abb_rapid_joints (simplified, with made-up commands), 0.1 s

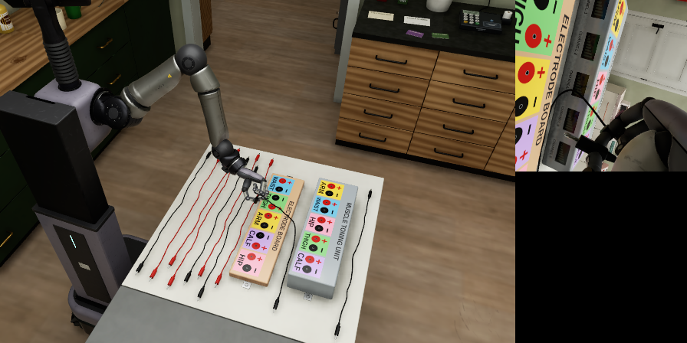R joints 150 40 -71 122 -149 -42 126, 48 -615 133, -70 -35 -63, 42 -90 4, 2, tips 14 27 90, 16 46 90, 5 38 52, -9 37 46. Torso joints 779. Base. Camera -842 -940 1185, 68 25 -69, 35 -94 1
MoveAbsJ [150.3,40.1,-70.8,121.6,-148.5,-42.4,126.5], v10, fine, tool0;
g_MoveTo 2.2;
Set_thumb [14.3,27.3,89.6];
Set_index [15.8,45.8,90.4];
Set_middle [5.2,38.4,52.0];
Set_ring [-8.6,36.7,46.3];
Set_torso [778.6];
Set_base [0.0,0.0,0.0];

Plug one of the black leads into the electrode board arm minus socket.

MoveAbsJ [143.1,48.0,-65.5,114.0,-147.0,-46.1,121.4], v400, fine, tool0;
g_MoveTo 0.0;
Set_thumb [15.9,38.5,83.9];
Set_index [17.9,35.5,83.9];
Set_middle [5.2,38.6,51.6];
Set_ring [-8.6,36.7,45.9];
Set_base [0.2,0.1,0.0];
